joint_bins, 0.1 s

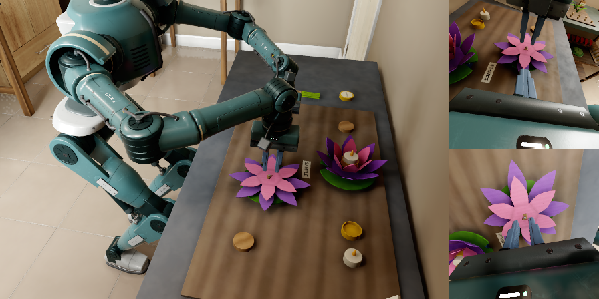R joints 87 42 -82 81 -93 96 126, 535 -252 824, -1 0 -100, -100 -5 1, 20. L joints 77 16 -85 73 -58 41 -54, 531 -123 832, 2 -87 -50, -100 -2 -1, 0. Torso joints 244. Base. Camera 581 -957 1472, -17 74 -65, 97 22 -1

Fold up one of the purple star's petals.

126 129 127 129 127 126 128 46 128 128 128 128 128 128 128 0 128 128 128 128
